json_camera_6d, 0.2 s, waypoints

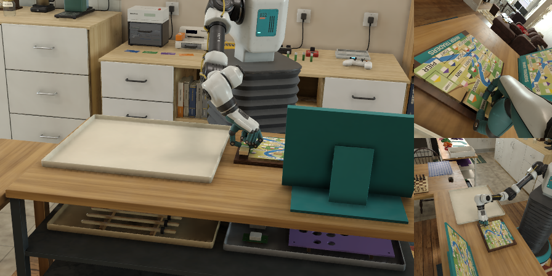R 122 35 1847, -6 93 35, 98 11 -14, 13, tips 18 27 107, 18 65 109, 6 45 63, -10 43 56, -22 42 51. Base. Camera 708, 3 -94 -35
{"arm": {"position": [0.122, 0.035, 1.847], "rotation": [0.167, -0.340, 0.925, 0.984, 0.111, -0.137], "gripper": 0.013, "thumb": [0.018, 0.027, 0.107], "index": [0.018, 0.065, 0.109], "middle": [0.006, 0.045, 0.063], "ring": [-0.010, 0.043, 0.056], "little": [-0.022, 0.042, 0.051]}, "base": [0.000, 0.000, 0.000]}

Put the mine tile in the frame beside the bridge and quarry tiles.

{"arm": {"position": [0.121, 0.045, 1.851], "rotation": [0.167, -0.337, 0.926, 0.984, 0.108, -0.138], "gripper": 0.000, "thumb": [0.018, 0.035, 0.103], "index": [0.020, 0.054, 0.103], "middle": [0.007, 0.044, 0.063], "ring": [-0.010, 0.043, 0.056], "little": [-0.021, 0.042, 0.051]}, "base": [0.000, 0.000, 0.000]}
